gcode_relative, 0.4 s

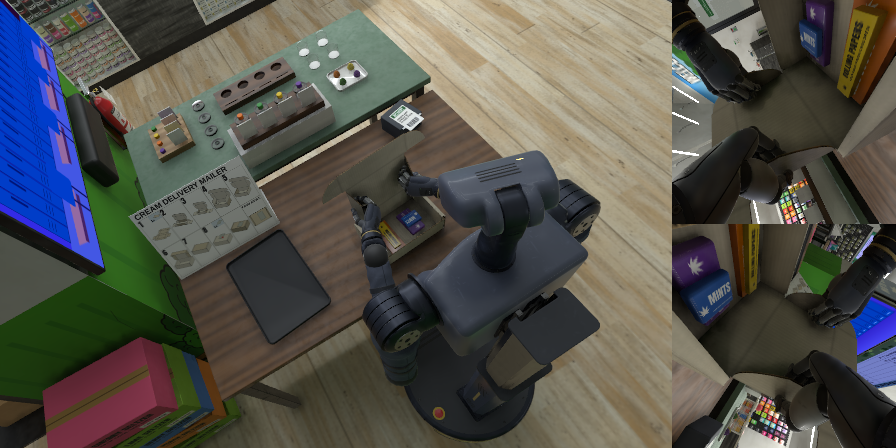R 523 -115 964, 94 -23 -26, 23 97 0, 0, tips 16 41 120, 21 53 122, 4 55 122, -12 58 121, -28 60 110. L 514 102 966, 92 30 -25, -31 95 0, 0, tips 16 -43 121, 20 -56 123, 4 -58 123, -13 -60 122, -27 -60 109. Base. Camera -156 301 2111, 50 -9 -86, -49 -85 -19

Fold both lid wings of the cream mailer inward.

T1 G91 G1 X1.6 Y-15.6 Z-0.3 A0.1 B-0.1 C6.8 S50.5
T1 M100 (thumb) -2.4 -41.9 10.1
T1 M100 (index) 0.4 33.1 4.9
T1 M100 (middle) -0.2 26.3 3.3
T1 M100 (ring) 0.0 20.2 0.4
T1 M100 (little) -0.7 17.5 0.1
T2 G91 G1 X0.4 Y16.6 Z-0.8 A0.3 B0.1 C-7.7 S4.0
T2 M100 (thumb) -1.5 14.1 3.8
T2 M100 (index) -0.1 -9.0 2.3
T2 M100 (middle) 0.0 -4.2 0.4
T2 M100 (ring) -0.3 -3.7 -1.5
T2 M100 (little) -0.2 -6.0 0.0
